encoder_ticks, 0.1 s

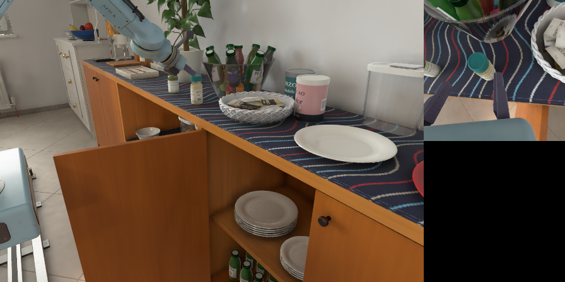R joints -36 39 -25 103 -16 -17 -141, 702 190 510, 80 15 -58, 19 -98 0, 72. Torso joints 407. Base. Camera 215 -663 676, 51 77 -39, 83 -56 -2
1644,2496,1764,3216,1868,1854,446,72,407,0,0,2048

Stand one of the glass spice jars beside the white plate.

1643,2497,1764,3215,1867,1857,446,72,407,0,0,2048
